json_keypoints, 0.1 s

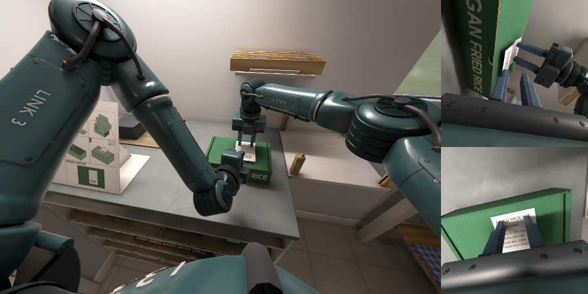R 587 13 88, 8 0 -100, 2 -100 0, 35. L 459 23 121, 92 -19 -33, 34 1 94, 22. Base. Head 12 40. Camera 111 17 451, 76 16 -64, 20 -98 0
{"right": {"points": [577.5, 13.2, 207.3, 586.1, 40.7, 87.6, 587.1, -14.7, 87.7]}, "left": {"points": [348.6, 46.4, 161.0, 466.6, 23.4, 141.1, 452.3, 23.1, 101.4]}, "base": [0.0, 0.0, 0.000], "head": [0.203, 0.692]}

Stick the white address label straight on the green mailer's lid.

{"right": {"points": [577.9, 14.0, 197.0, 586.1, 40.9, 77.1, 587.2, -14.7, 77.6]}, "left": {"points": [338.8, 49.2, 171.0, 456.8, 26.5, 151.1, 442.5, 26.1, 111.4]}, "base": [0.1, 0.0, 0.000]}
